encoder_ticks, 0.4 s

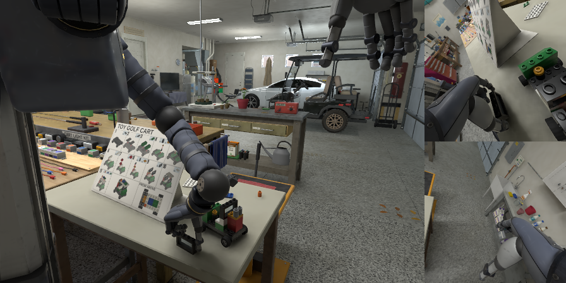R joints -2 116 12 130 86 -54 53, 442 -316 485, 0 0 -100, 100 0 0, 96, tips 15 -12 123, 21 106 124, 4 106 125, -13 107 122, -28 104 102. L joints 39 -7 -100 70 58 -107 -153, 257 -28 29, 0 0 -100, 47 -88 0, 52, tips 15 -1 124, 15 -93 125, 7 -43 74, -10 -40 66, -22 -39 60. Torso joints 928. Base. Camera 83 -595 458, 39 89 -25, 92 -40 1
2021,3368,2183,3531,3031,1431,2654,96,15,-12,123,21,106,124,4,106,125,-13,107,122,-28,104,102,2493,1971,915,2846,2709,827,304,52,15,-1,124,15,-93,125,7,-43,74,-10,-40,66,-22,-39,60,928,0,0,2048

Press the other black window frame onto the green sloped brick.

2021,3368,2182,3532,3031,1431,2654,96,15,-12,123,21,106,124,4,106,125,-13,107,122,-28,104,102,2489,1971,920,2845,2701,824,301,45,15,-6,124,15,-89,125,7,-43,74,-10,-40,65,-22,-39,60,928,0,0,2048
